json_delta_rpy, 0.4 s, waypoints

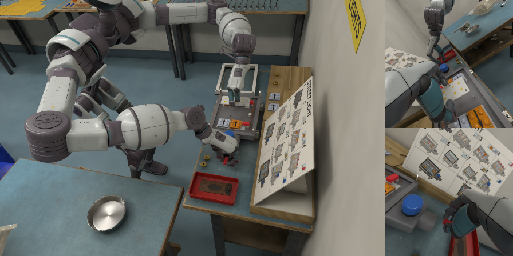R 751 -265 876, 0 0 -100, 100 4 0, 8, tips 22 44 153, 35 72 155, 8 72 154. L 701 24 932, 1 -2 -100, -14 99 -2, 28, tips 24 -25 134, 24 -91 136, 9 -55 79. Base. Camera 995 -906 1769, -35 61 -71, 91 39 -12

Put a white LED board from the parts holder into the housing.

{"right": {"position": {"x": 0.0, "y": 0.1, "z": 0.2}, "grip": 0.00, "thumb": {"thumb_x": 3.6, "thumb_y": 25.1, "thumb_z": -9.9}, "index": {"index_x": -4.0, "index_y": -14.2, "index_z": -5.4}, "middle": {"middle_x": -0.4, "middle_y": -10.6, "middle_z": -5.0}}, "left": {"position": {"x": -4.9, "y": -7.8, "z": -46.1}, "rotation": {"roll": -0.3, "pitch": 0.1, "yaw": 0.0}, "grip": 0.11, "thumb": {"thumb_x": -0.2, "thumb_y": -7.4, "thumb_z": -2.3}, "index": {"index_x": 1.3, "index_y": 9.3, "index_z": -2.8}, "middle": {"middle_x": 0.0, "middle_y": 0.0, "middle_z": -0.1}}, "base": {"forward": -0.1, "left": 0.1, "turn_left": 0.0}}
